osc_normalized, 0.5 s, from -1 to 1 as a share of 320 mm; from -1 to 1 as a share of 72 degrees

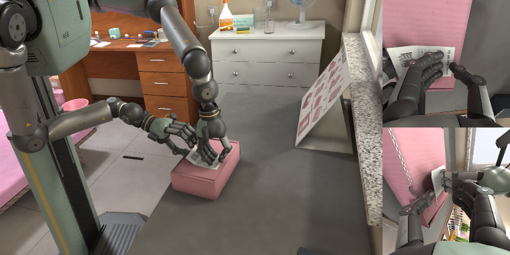R 477 -85 877, 88 -29 -37, 35 -11 93, 36, tips 0 -32 147, 23 21 146, 0 21 146, -23 21 146. L 563 -111 850, 8 -2 -100, 95 -31 8, 10, tips 0 15 145, 23 -14 147, 0 -14 147, -23 -13 147. Base. Camera 660 -934 1439, -17 85 -49, 98 14 -10

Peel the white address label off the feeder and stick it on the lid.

[-0.091, 0.029, 0.009, 0.000, 0.000, 0.000, 0.71, 0.000, 0.028, -0.006, 0.000, 0.000, 0.000, 0.000, 0.000, 0.000, 0.000, 0.000, 0.000, -0.001, -0.001, 0.000, 0.000, 0.000, 0.000, 0.77, 0.000, 0.000, 0.000, 0.000, 0.005, -0.002, 0.000, 0.004, -0.003, 0.000, 0.000, 0.000, 0.000, 0.000, 0.000]
